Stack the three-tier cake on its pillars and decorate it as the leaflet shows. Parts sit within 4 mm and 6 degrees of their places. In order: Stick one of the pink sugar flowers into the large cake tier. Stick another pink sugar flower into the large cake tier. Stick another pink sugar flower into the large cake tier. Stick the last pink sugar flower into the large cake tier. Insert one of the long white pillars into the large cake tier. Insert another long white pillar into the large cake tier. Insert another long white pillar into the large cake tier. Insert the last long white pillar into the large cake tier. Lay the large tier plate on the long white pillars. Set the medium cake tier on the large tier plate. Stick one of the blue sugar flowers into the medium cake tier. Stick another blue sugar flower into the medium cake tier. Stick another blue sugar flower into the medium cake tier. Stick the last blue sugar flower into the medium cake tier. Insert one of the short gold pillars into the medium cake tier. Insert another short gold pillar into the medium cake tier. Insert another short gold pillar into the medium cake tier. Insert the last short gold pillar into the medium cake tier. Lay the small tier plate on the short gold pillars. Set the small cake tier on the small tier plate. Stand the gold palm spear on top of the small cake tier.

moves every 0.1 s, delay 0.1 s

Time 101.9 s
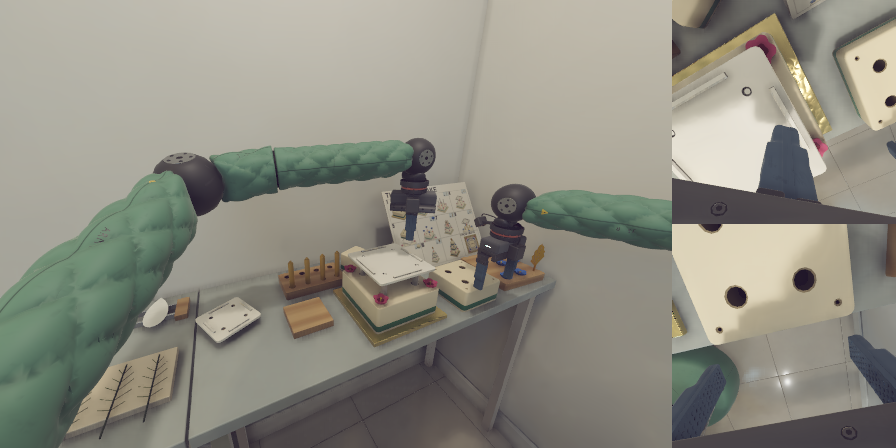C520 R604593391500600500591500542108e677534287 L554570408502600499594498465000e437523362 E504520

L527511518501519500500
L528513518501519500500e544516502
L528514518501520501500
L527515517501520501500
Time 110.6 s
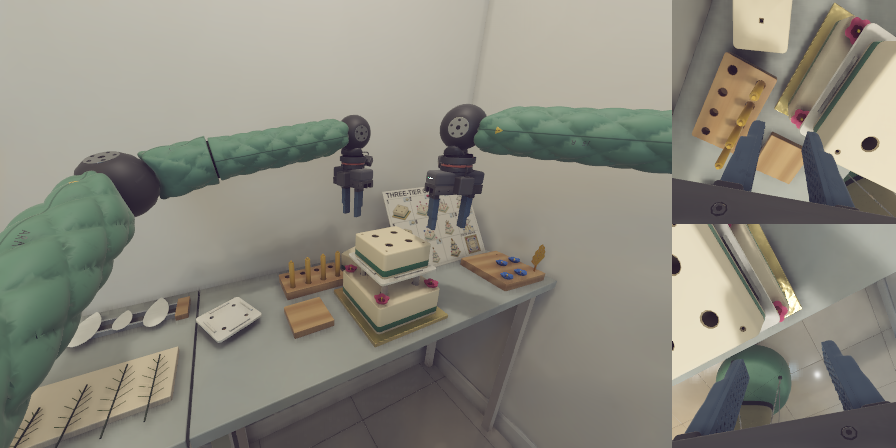C520 R571554389500600500600500510044e661511300 L508556420500600500570500429034e399520355 E504520

R548520522501519500500 L463507505500481500500
R547523523500519499500e508516498 L463508506500481500500
R548526523500519499500e506514500 L463510507500482500500
R546527522500519499500e505516502 L464511506500482500500
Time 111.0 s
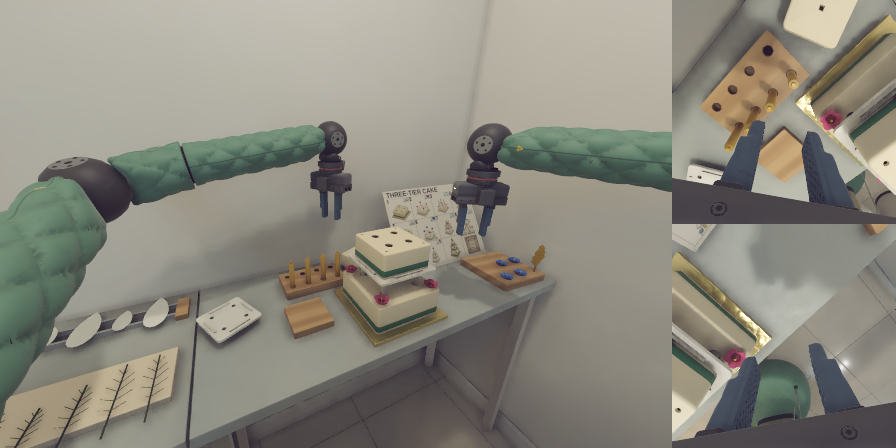C520 R591563399500600499598500482044e666517297 L493559423500600500587500451034e388523351 E504520

R546528522501518500500e505517503 L467511505500483500500
R544530521501517500500e503517505 L472512504500486500500
R543531521501517499500e501516507 L481513503500491500500
R542533520500517499500e499517509 L488513501500495500500
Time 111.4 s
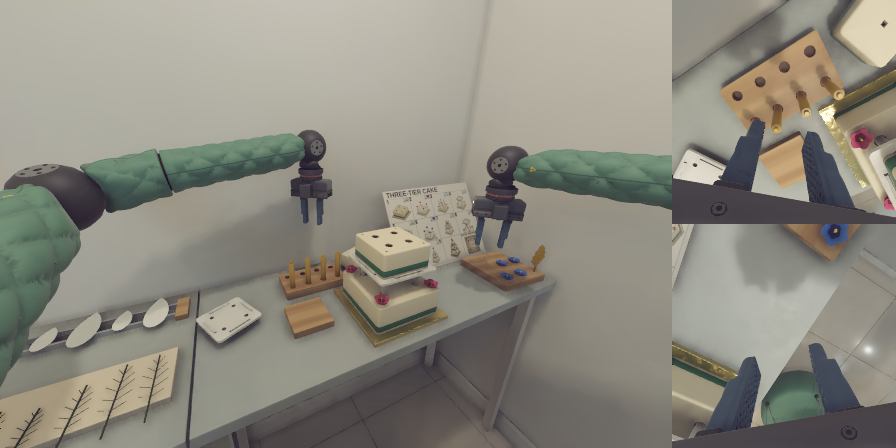C520 R610576408500600500590500457044e670524295 L481565426500600500596500471034e380526348 E504520

R541533520500517500500e498517511 L495507500500498500500
R541534519501516500500 L498501499500499500500
R536532517501514499500
R531530514500512499500
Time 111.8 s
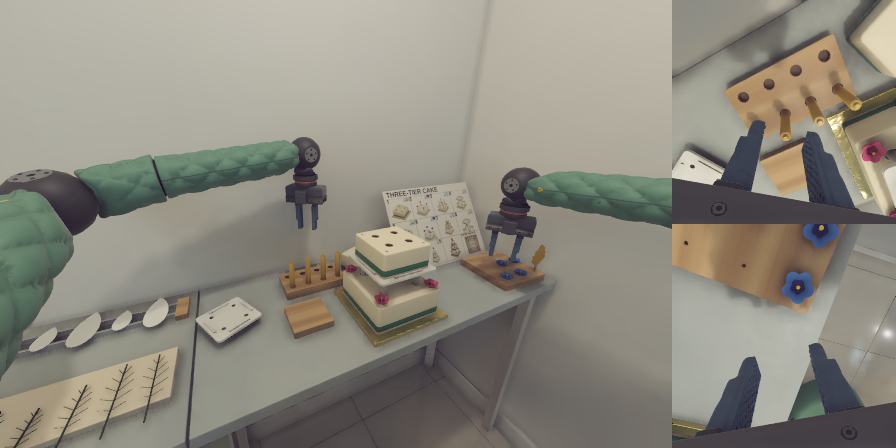C520 R628591416500600500578500437044e671530297 L479568426500600500597500474034e379526348 E504520

R520524510500509499500
R510517505501505500500
R503508501
hold
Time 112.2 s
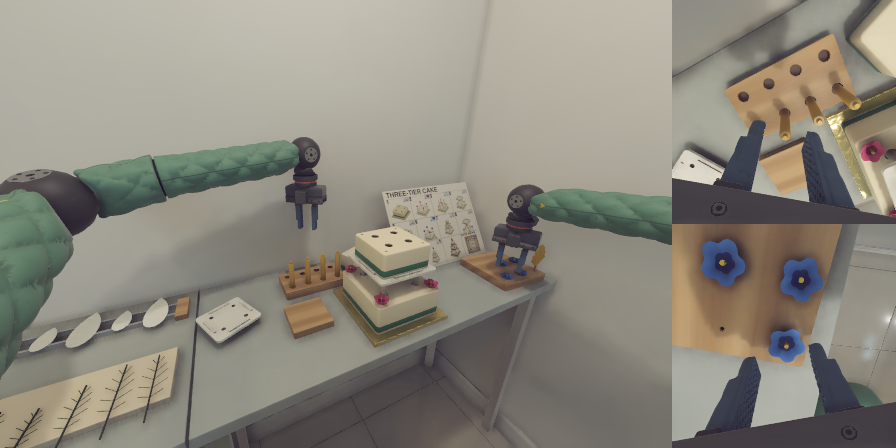C520 R635601420500600500570500429044e671534298 L479568426500600500597500474034e379526348 E504520

L499498499
hold
R499500499
R499507499
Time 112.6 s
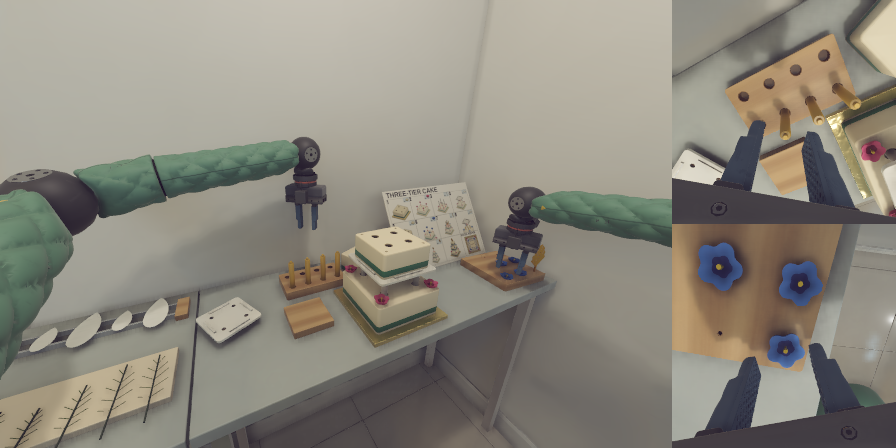C520 R635601420500600500570500429044e671534298 L479568426500600500597500474034e379526348 E504520

R499513498
R499514498e494505511
R499510498
R498505499
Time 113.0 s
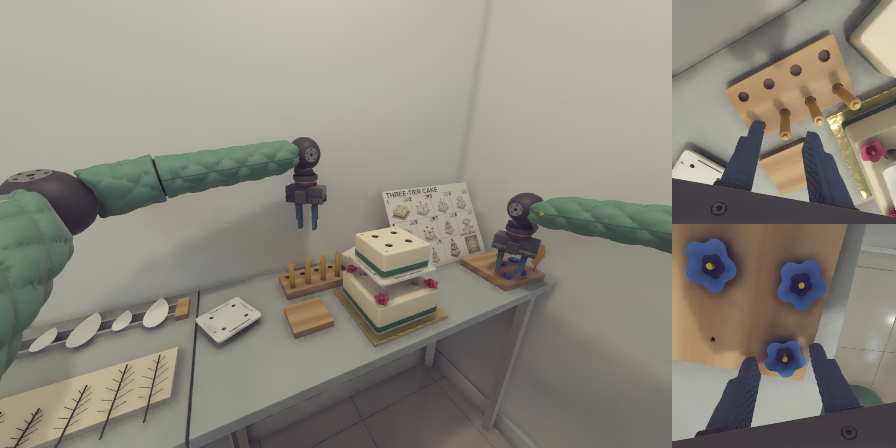C520 R635607420500600500570500429044e671535298 L479568426500600500597500474034e379526348 E504520

R499504499
hold
hold
R499498499500501499481
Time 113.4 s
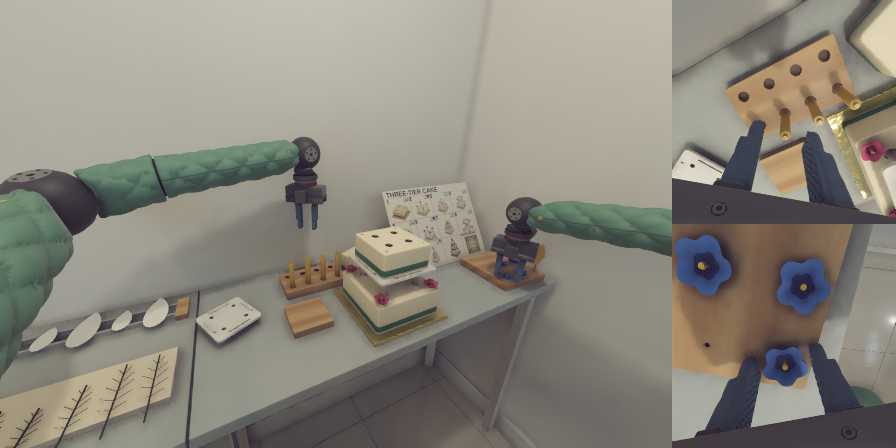C520 R635609420500600500570500429044e671536298 L479568426500600500597500474034e379526348 E504520

hold
R499498499500500500500
hold
hold
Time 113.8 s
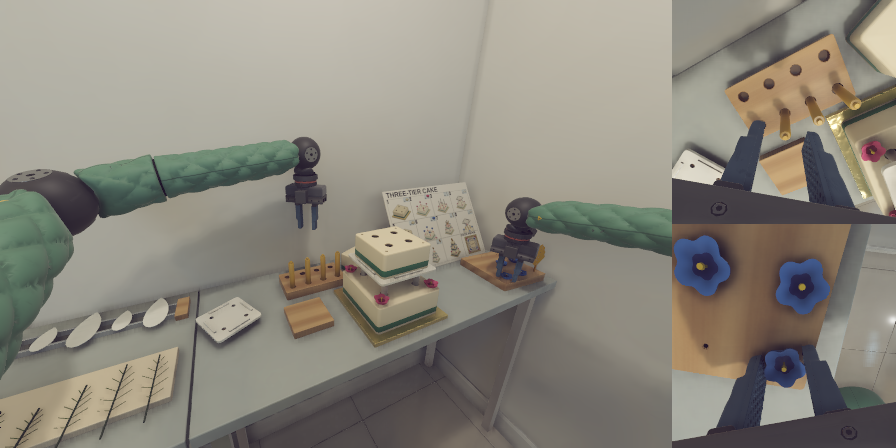C520 R635609420500600500570500429030e671536299 L479568426500600500597500474034e379526348 E504520

hold
hold
R499485499
R498470499
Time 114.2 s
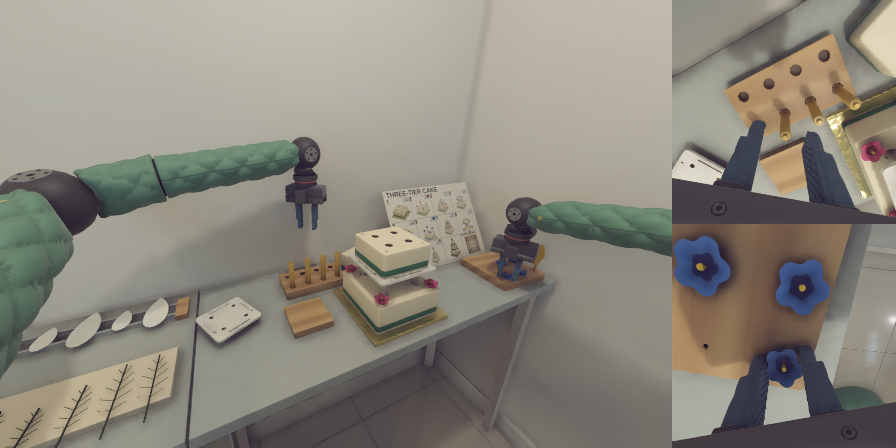C520 R635607420500600500570500429028e671536298 L479568426500600500597500474034e379526348 E504520

R492455498
R485448497
R474448496e487480510
R464453494499499500500e484478513
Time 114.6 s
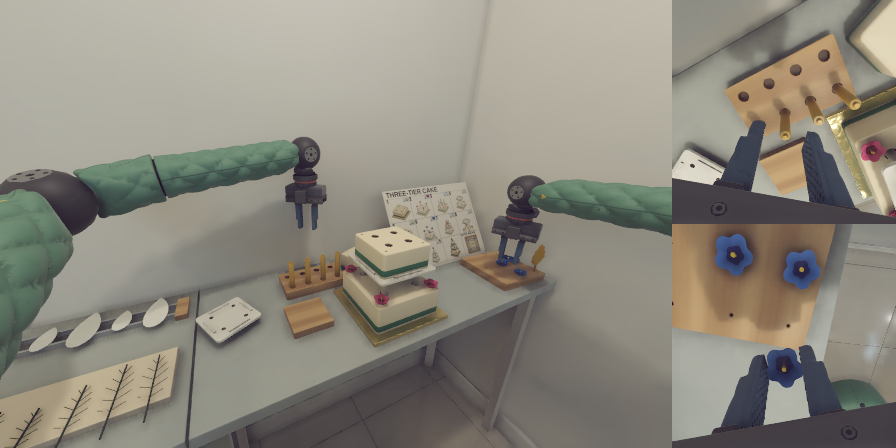C520 R630588419500600500570500429028e669528298 L479568426500600500597500474034e379526348 E504520

R456458493
R451463493500499500500
R449468492500499500500
R446471492e480485518
